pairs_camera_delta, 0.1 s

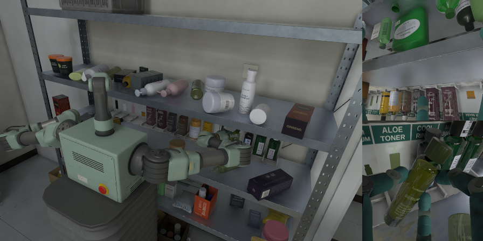R 316 98 1323, 80 -1 61, 43 71 -55, 36, tips 0 -29 147, 20 14 145, -20 15 145. L -511 134 1350, 38 65 65, -86 0 51, 142, tips 0 82 147, 71 -41 147, -71 -41 147. Base. Camera 1766, 5 -90 -44

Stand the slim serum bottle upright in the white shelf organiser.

R: position x=-1 y=-11 z=+31 rotation rx=-2.7 ry=-6.3 rz=-13.1 grip=-15 thumb thumb_x=+0 thumb_y=+10 thumb_z=-3 index index_x=-4 index_y=-7 index_z=-2 middle middle_x=+5 middle_y=-6 middle_z=-3 | L: position x=+0 y=+0 z=+0 | base forward=+0 left=+0 turn_left=+0.0
